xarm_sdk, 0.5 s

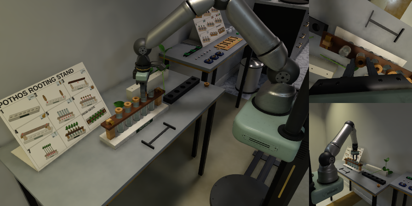R 546 263 930, 0 0 -100, -48 88 0, 31. Camera -62 992 1523, 49 -66 -57, -80 -60 0
arm.set_servo_cartesian([546.1, 262.9, 930.4, -179.9, 0.1, -151.1])
arm.set_gripper_position(239)

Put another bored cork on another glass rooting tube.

arm.set_servo_cartesian([545.6, 263.4, 925.9, -179.9, 0.2, -151.1])
arm.set_gripper_position(331)
